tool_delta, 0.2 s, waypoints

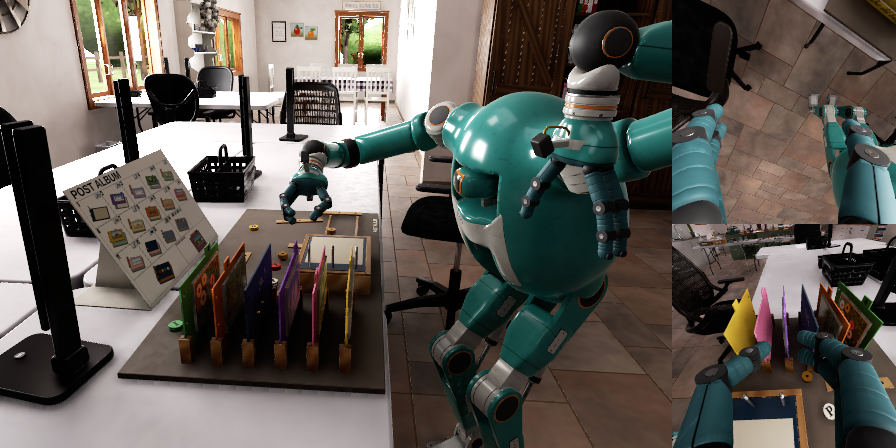R -67 335 940, -6 37 -93, -100 3 8, 29, tips 0 -23 146, 12 23 147, -12 23 147. L 319 222 590, 0 100 0, -35 0 94, 126, tips 0 75 145, 12 -74 147, -12 -74 147. Base. Camera 1275, 0 35 94, 100 -1 0

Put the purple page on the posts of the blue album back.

R500500500500501498501t500500500i500500500m500500500 L500500500
